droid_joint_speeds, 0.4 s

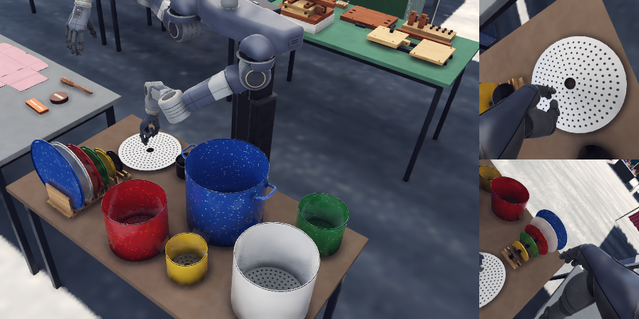R joints 88 97 -65 91 112 -89 -26, 403 -404 521, -12 -8 -99, 81 57 -14, 96, tips 15 -12 123, 21 106 124, 4 106 125, -13 107 122, -28 104 102. L joints -37 62 -98 58 61 -69 47, 236 -201 120, -22 47 -85, -51 69 51, 28, tips 23 -76 100, 23 -119 118, 4 -119 123, -10 -38 59, -21 -37 54. Torso joints 670. Base. Camera 1007 1223 1345, -50 -58 -64, -78 62 5

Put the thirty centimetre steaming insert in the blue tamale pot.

[-0.01, 0.00, 0.00, 0.00, 0.00, 0.00, 0.01, 0.00, 0.000, 0.000, 0.000, 0.000, 0.000, 0.000, 0.000, 0.000, 0.000, 0.000, 0.000, 0.000, 0.000, 0.000, 0.000, -0.46, -0.15, 0.08, -0.64, 0.07, 0.28, -0.27, 0.71, 0.000, 0.000, 0.000, 0.000, 0.000, 0.000, 0.000, 0.000, 0.000, 0.000, 0.000, 0.000, 0.000, 0.000, 0.000, 0.001, 0.000, 0.000, 0.000]
